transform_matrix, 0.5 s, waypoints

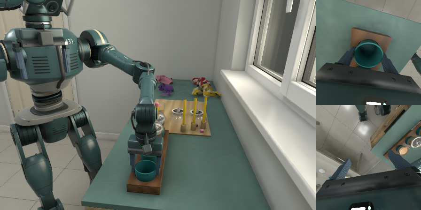R 350 -121 392, 0 0 -100, 0 100 0, 110. L 569 69 60, -1 0 -100, -80 -60 1, 74. Base. Camera 1018 -344 530, -65 67 -36, 72 70 1
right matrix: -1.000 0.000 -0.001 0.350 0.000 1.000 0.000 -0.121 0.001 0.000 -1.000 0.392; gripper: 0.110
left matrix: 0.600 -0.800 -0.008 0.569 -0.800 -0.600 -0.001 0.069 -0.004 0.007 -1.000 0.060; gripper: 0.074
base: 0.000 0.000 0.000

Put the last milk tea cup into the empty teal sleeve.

right matrix: -1.000 0.000 0.000 0.350 0.000 1.000 0.000 -0.121 0.000 0.000 -1.000 0.392
left matrix: 0.600 -0.800 -0.007 0.569 -0.800 -0.600 -0.002 0.069 -0.003 0.007 -1.000 0.056; gripper: 0.088
